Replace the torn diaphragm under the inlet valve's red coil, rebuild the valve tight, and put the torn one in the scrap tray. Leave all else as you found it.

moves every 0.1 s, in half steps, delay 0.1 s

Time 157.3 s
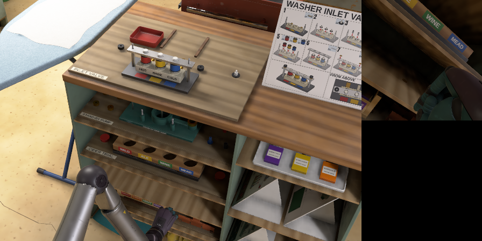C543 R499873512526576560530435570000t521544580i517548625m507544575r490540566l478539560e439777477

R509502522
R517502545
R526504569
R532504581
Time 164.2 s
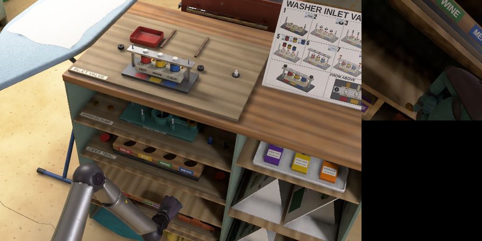C543 R502875523518588544534452581000t521544580i518547624m507544575r490540566l478539560e436772476

R495492486454500518500
R497492488454500518500
R497494490454500518500
R499494492455500517500e516460467
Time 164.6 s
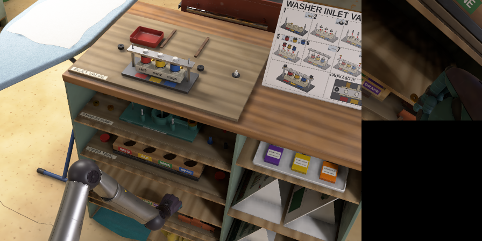C543 R500875521508597521537477590000t521544580i518547624m507544575r490540566l478539560e436762470

R501494496462500514500
R504494495470500510500
R502494497
R502496497490500503500
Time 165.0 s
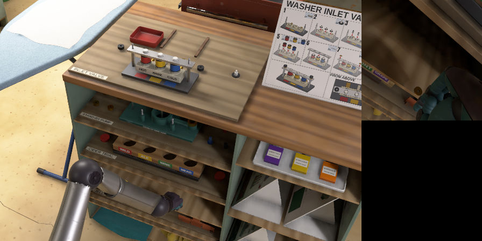C543 R500875519501600504538496592000t521544580i518547624m507544575r490540566l478539560e438759467

hold
hold
hold
hold
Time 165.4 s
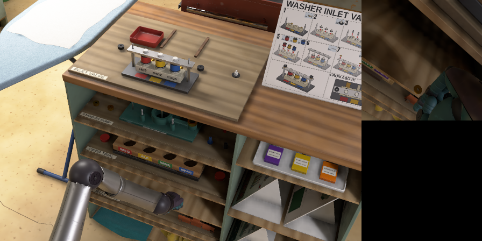C543 R500874519501600502538498592000t521544580i518547624m507544575r490540566l478539560e438758467

Ri500501500
Rt499500507i498509502
Rt498493528i497525504
Rt495469542i497544502
Rt495447534i499543499
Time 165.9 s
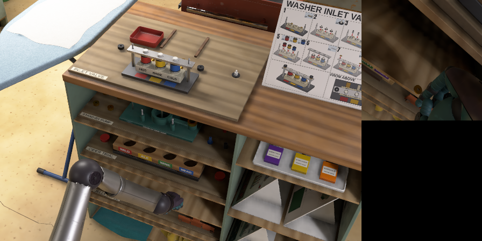C543 R500874519501600502538498592006t519537608i515572628m507544575r490540566l478539560e438758467

Rt496452516i500534495l501500500
Rt499474502
Rt500491498
Rt500496499
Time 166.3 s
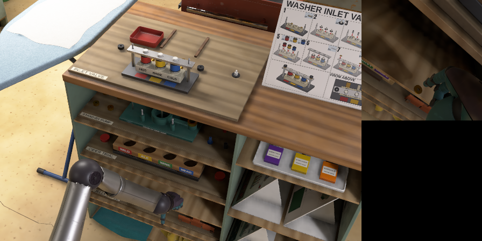C543 R500874519501600502538498592067t515491624i515601625m507544575r490540566l479539560e438759467

hold
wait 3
Rt500504501i500498500
Rt500512501i500489500
Rt500515501
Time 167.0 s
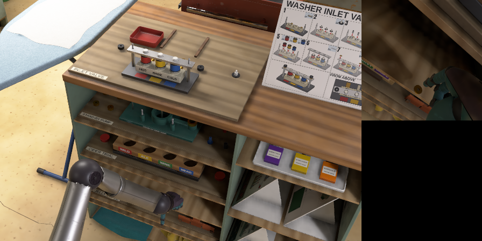C543 R500874519501600502538498592066t515490624i515598626m507544575r490540566l479539560e438759467

Rt500513497
Rt500511492i500492488
Rt500513484i501488482
Rt500510486i501490484
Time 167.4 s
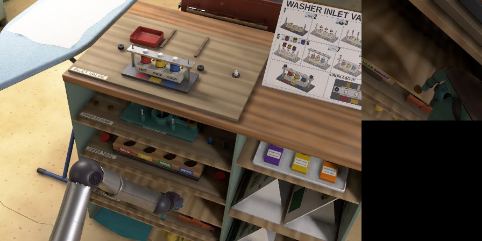C543 R500874519501600502538498592041t515508619i515584620m507544575r490540566l479539560e438759467

Rt501511490i501491492
Rt501508497i500497500
Rt501504498i501496499m500500499r500500499l500500499
Rt501503499i501495499r500501500
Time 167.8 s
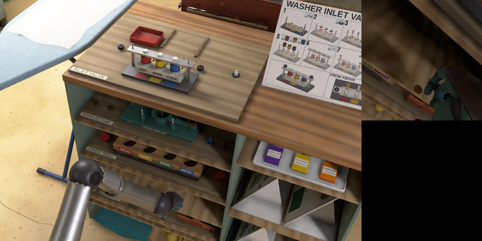C543 R500874519501600502538498592024t516520607i516574608m507544575r490540566l479539560e438759467

Ri501494499
Ri500496500
Rt500501500
Rt499500500i500499500r500499500
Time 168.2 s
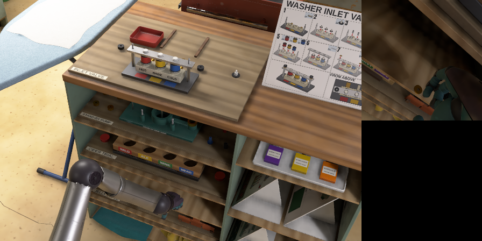C543 R500874519501600502538498592018t517523606i517568607m507544574r490541566l478539559e438759467

Rt500503499i501497499m500500499r500500498l501501499
Rt499500500i500499500m500500501r500499500l501500500
Rt500503500i500498500m499500500r500500499
Rt500501501i499502501m500500501r500500501l500500501
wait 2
R502508507
R507516515
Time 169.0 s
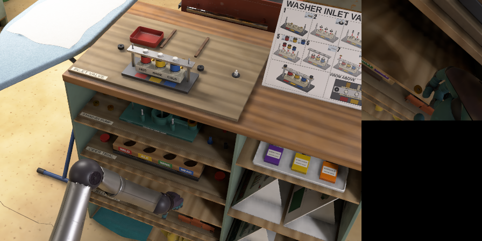C543 R500875519501600502538498592016t517526607i517568608m507544574r490540566l479539560e438759467

R511524523
R514526528
R515524531
R514520532
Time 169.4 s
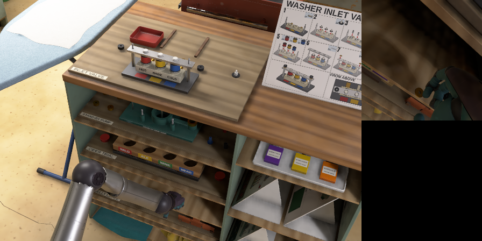C543 R502879523501600502538498592016t517526607i517568608m507544574r490540566l479539560e440763470

R513514529
R511512525
R510506517
hold
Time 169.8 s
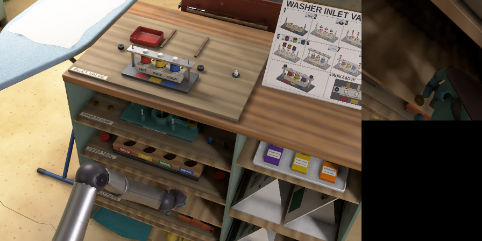C543 R504881527501600502538498592016t517526607i517568608m507544574r490540566l479539560e441766471

hold
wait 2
R504502505
R505504511497500500500
R505508514
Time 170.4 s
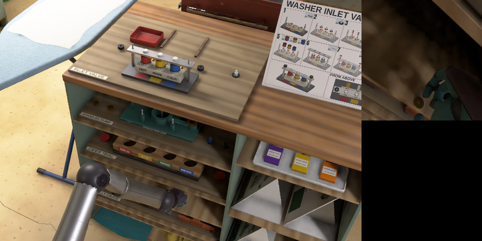C543 R504881529501600502538498592016t517526607i517568608m507544574r490540566l479539560e442768472

R505510511
R504512508
R502510504
hold
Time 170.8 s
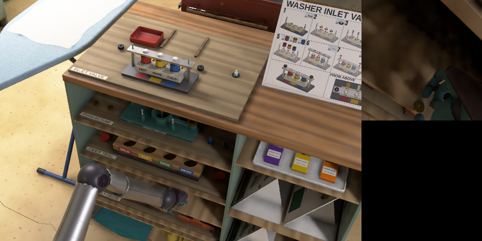C543 R505883530500600500538499592016t517526607i517568608m507544574r490540566l479539560e442770473

R500502500
hold
Rt501505500i501495500
R500500500499500502500
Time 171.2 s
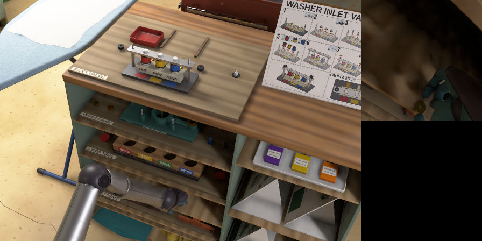C543 R505884531500600501538499592015t517526607i517568608m507544574r490540566l479539560e442771473

hold
Rt500501500i500495501
Rt499496500
Ri500495500
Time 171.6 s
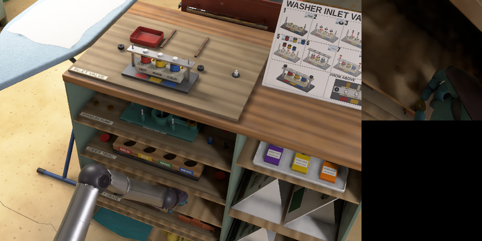C543 R505884531500600500538500592008t518530607i518562608m507544574r490540566l479539560e442771473

R500502497t500497500i501495500
Ri500495500
Ri500495500
Rt500501500i500499500
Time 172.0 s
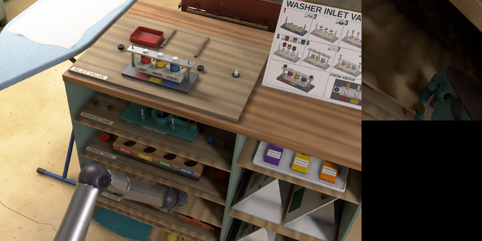C543 R505884531500600500538500592009t517526607i519556608m507544574r490540566l479539560e442771473

Rt500504499i500499499m500500499r500500499l500500499
Rt500505498i500498498m500500497r500500497l500500497
hold
Ri501496498m500500497r500500497
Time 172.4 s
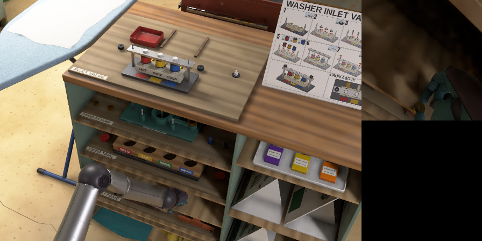C543 R505884530500600500538500592007t517529607i518558608m507544572r490540564l478539557e442771473

Rt500502498m500500497r500500497l501501498
hold
Rm500500497r500501498l500501498
hold
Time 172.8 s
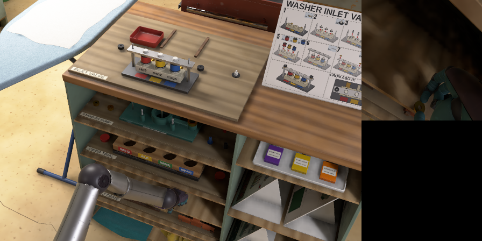C543 R505884530500600500538500592007t517529607i519558608m507544568r490541561l479540555e442771473

hold
R500500500
R500498500
R500496500
R500494500
R500490500
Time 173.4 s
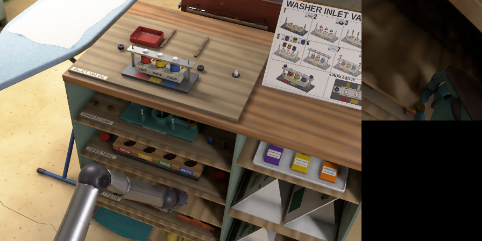C543 R505883531500600500538500592007t517529607i519558608m507544567r490541561l478540555e442771473

R498488499t501503498i501494497m500500499r500501498l501500499
Rt500505498i501492497m500501498l501501498
hold
R500496500i501492496m500500497r500501497l500501498
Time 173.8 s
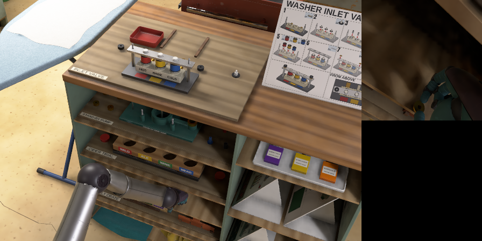C543 R505882530500600500538500592007t518530607i518558609m507545566r490542559l479541553e442770473

hold
hold
hold
Rm500501499l500500499
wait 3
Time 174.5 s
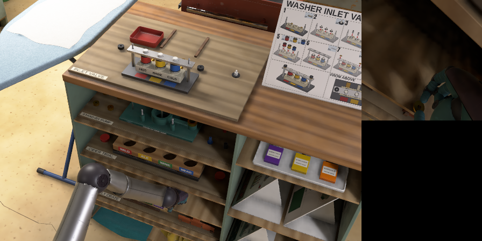C543 R505882531500600500538500592007t518530608i518559609m507545563r490543556l478542551e442770473

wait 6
R489496477
R480492453
R471486431
R466480418
R462476410
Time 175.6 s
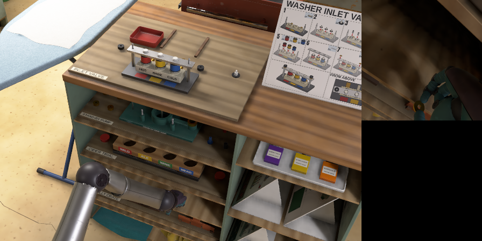C543 R502881524500600500538500592007t518530608i518559609m507545563r490543556l478542551e441764470

R458472405
R460472409
R465474420
R476482445
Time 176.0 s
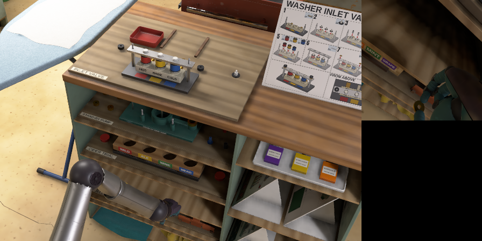C543 R497877511500600500538500592007t518530608i518559609m507545563r490543556l478542551e438757465

R485490469
hold
hold
hold
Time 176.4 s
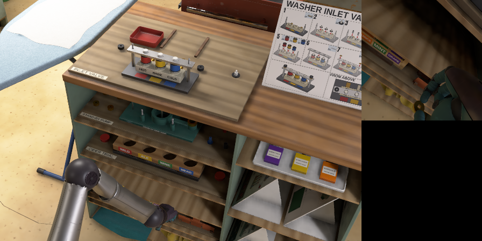C543 R494875504500600500538500592007t518530608i518559609m507545563r490543556l478542551e437753462

hold
hold
R500494500
R500490500e495492504
R500480500t499503497i502491494e495484504
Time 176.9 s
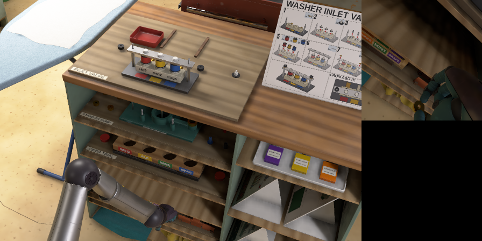C543 R494874504500600500538500592007t518530608i518559609m507545563r490543556l478542551e437752462

R500472500e496476505
R501464498e499466502
R501456498e500458500
R501448498e500450497
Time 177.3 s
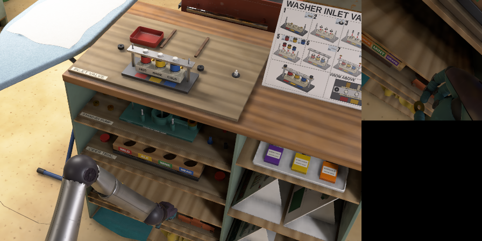C543 R494869504500600500538500592007t517530608i518558608m507545563r490543556l478542551e436747463

R500440500e499442494
R498436499e499440494
R498438499e498440496
R498442499e498444499
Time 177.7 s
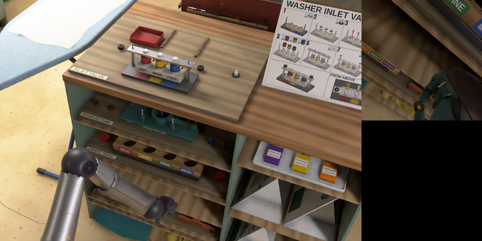C543 R494860504500600500538500592007t517530608i518558608m507545563r490543556l478542551e436738462

R501444498e500446500
R501444498e500446500
R501444498e500446500
R500446500e500446503
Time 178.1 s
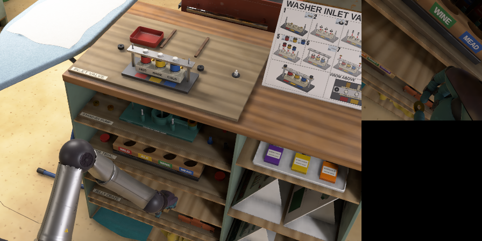C543 R494851504500600500538500592007t517530608i518558608m507545563r490543556l478542551e436730462

R500442500e500442500
R500442500e500444500
R498444499e500444500
R498446499e500446503
